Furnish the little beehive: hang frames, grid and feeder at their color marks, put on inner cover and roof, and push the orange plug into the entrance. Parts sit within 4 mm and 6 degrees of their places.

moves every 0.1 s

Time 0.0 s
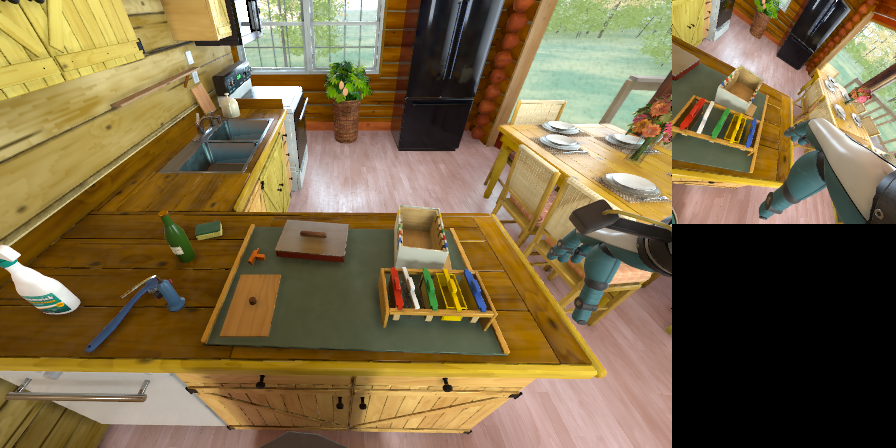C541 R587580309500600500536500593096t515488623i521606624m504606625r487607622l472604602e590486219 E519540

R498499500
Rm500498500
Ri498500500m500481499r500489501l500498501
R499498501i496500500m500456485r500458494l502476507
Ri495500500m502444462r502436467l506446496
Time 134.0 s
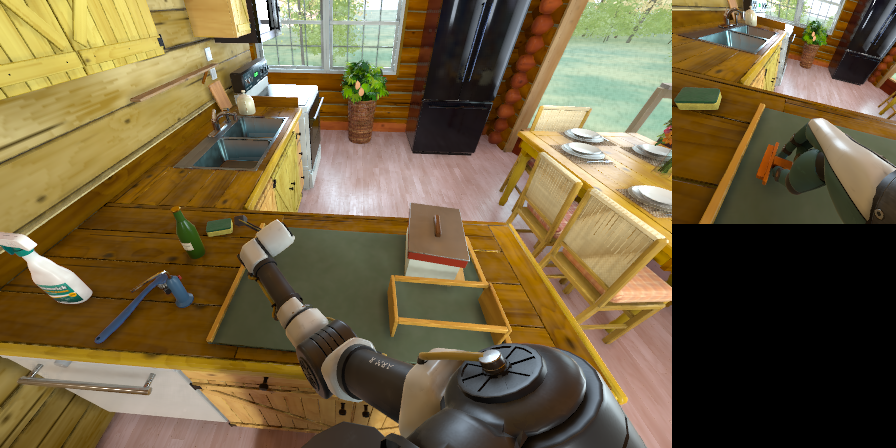C542 R450651400460591511526500596003t515534624i516559626m506544568r490540559l479540554e498617299 E464540

R504446498500499500500
R505443501500497500500m500500497l500501498
R509443503500494499500
R514448505500492499500m500500497r499501499
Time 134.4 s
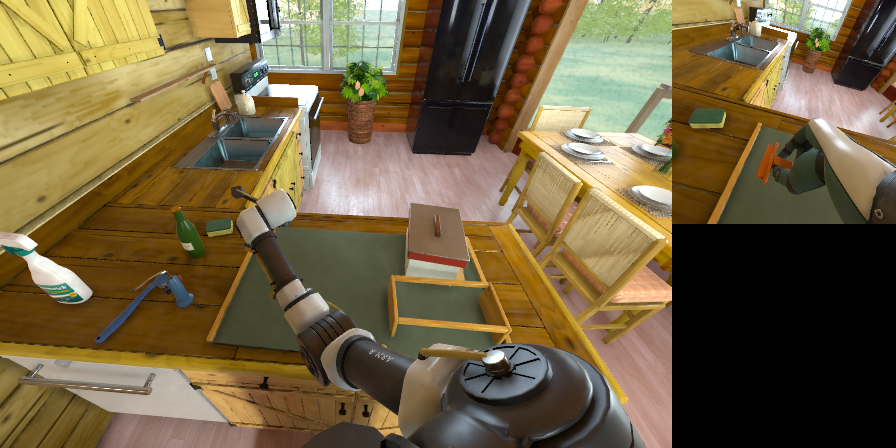C541 R453629401460591509521500598003t515534624i516559626m506544565r490541557l479540552e498614303 E464540

R517454506500491500500
R516464505500492500500m500501498l500501499
R511475503500494500500r500501499
R505486501500496500500
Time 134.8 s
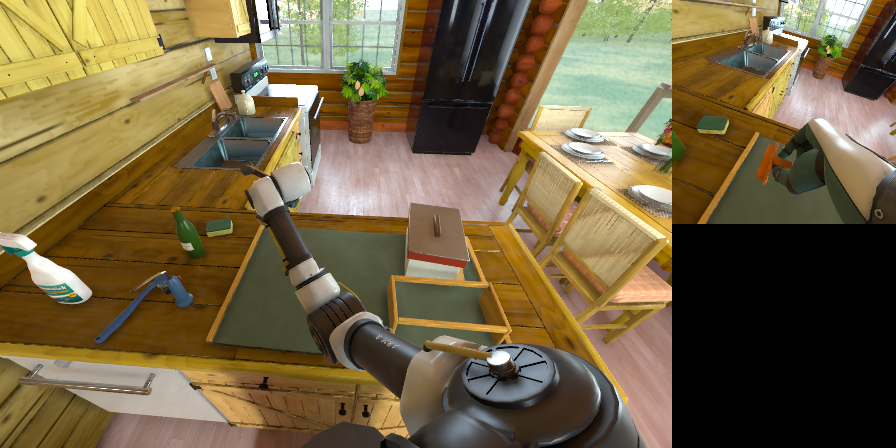C542 R458617403459591505511500599003t515534624i516559626m507545563r490542556l478541551e502611309 E464540

R502493499
hold
hold
R500499499
B500500499
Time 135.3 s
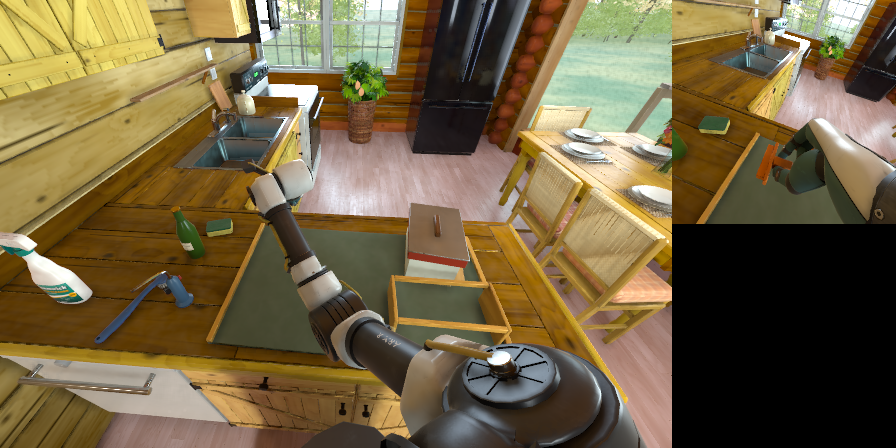C542 R458616403459591504510500600003t515534624i516559626m507545563r490542556l478541551e503610310 E464540

B498498492
B494494480
B489489466
B485485453
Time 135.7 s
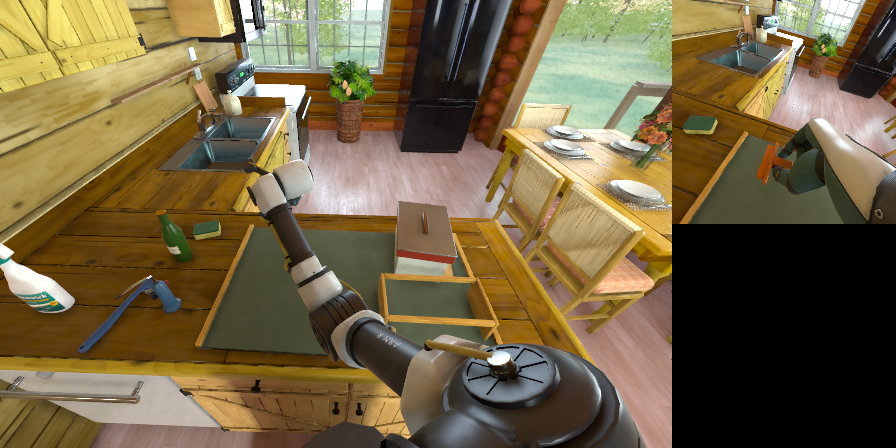C542 R459616403460591504510500599003t515534624i516559626m507545563r490542556l478541551e505610310 E464540

B482482442
B479480433
B477479430
B477478428
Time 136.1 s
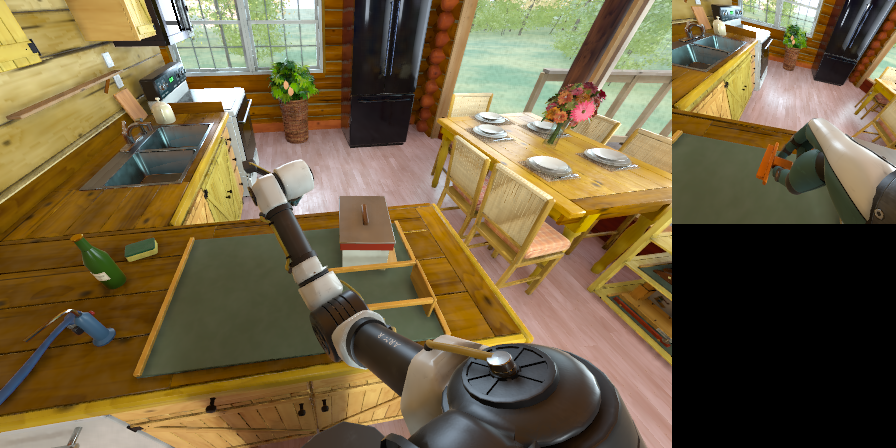C542 R459616403459591504510500599003t515534624i516559626m507545563r490542556l478541551e503610310 E464540

B477479428
B479481434
B481482441
B485485451
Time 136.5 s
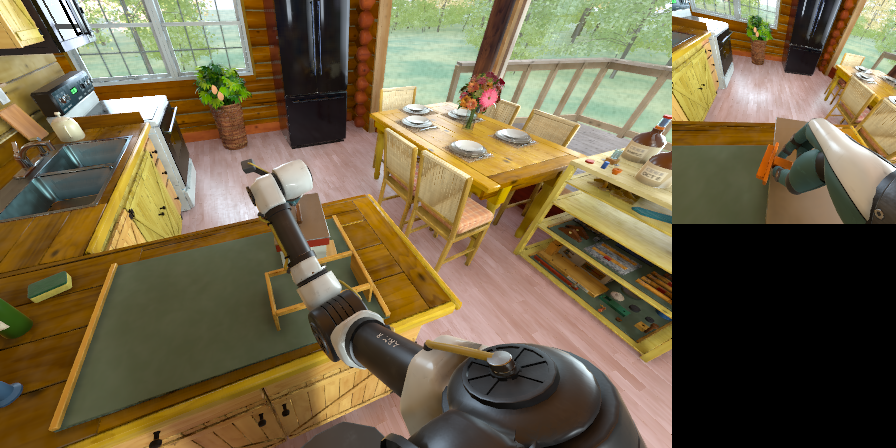C542 R458616403459591504510500600003t515534624i516559626m507545563r490542556l478541551e502610310 E464540

B489489464
B493493477
hold
hold
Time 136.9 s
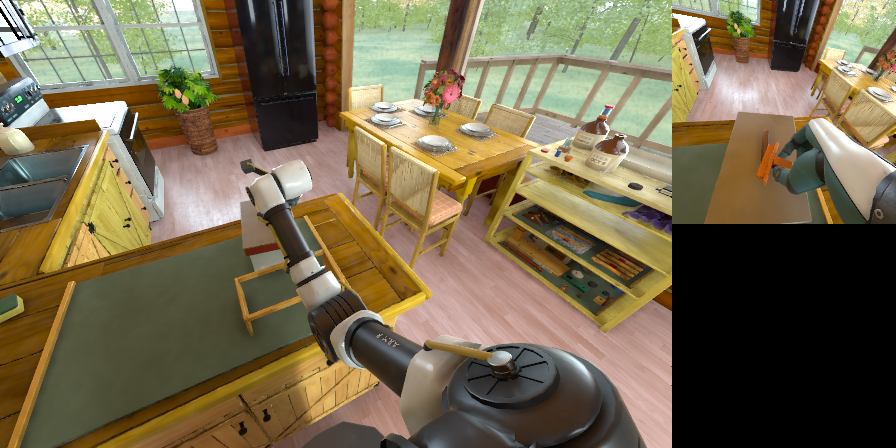C541 R457616403459591504510500600003t515534624i516559626m507545563r490542556l478541551e501610310 E464540

hold
hold
hold
hold
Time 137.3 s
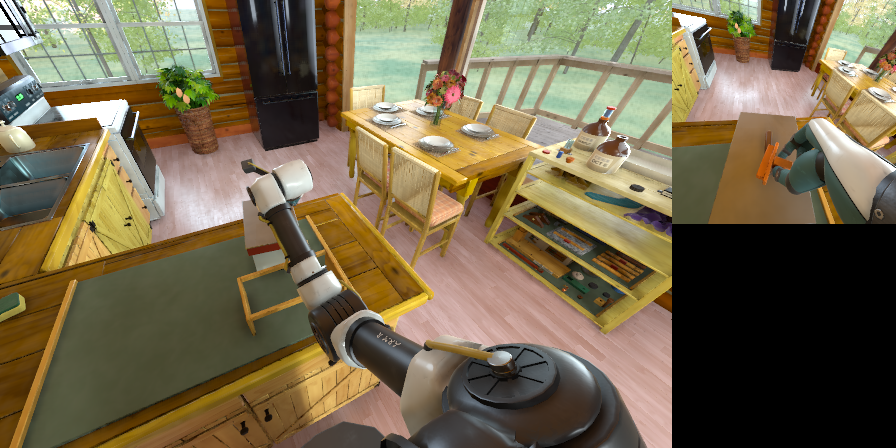C542 R459616403459591504510500599003t515534624i516559626m507545563r490542556l478541551e503610310 E464540

hold
hold
hold
hold
